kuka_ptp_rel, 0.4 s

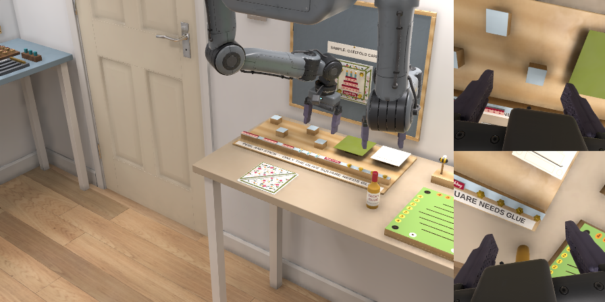R joints -16 8 -15 104 -45 -85 25, 284 -143 139, 0 0 -100, 60 -80 0, 93. L joints 0 5 -28 81 -2 -81 31, 377 120 87, 0 9 -100, 2 -100 -9, 94. Torso joints 773. Base. Camera -1146 -764 963, 67 57 -48, 63 -77 -4

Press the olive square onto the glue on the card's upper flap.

R: PTP_REL {A1 12.62, A2 -0.04, A3 -10.23, A4 -15.31, A5 17.47, A6 2.29, A7 14.49}
R: GRIP(93.8)
